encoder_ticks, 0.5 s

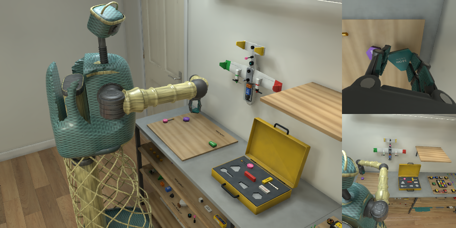R joints 87 -15 72 66 -86 -73 -10, 673 400 89, 1 0 -100, 100 1 1, 52. Torso joints 792. Base. Camera 81 -1703 1188, 17 87 -46, 98 -20 -2
3041,1872,2870,2795,1070,1213,1938,52,792,0,0,2048

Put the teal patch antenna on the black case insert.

3091,2003,2872,2957,1079,1217,2032,42,796,0,0,2048
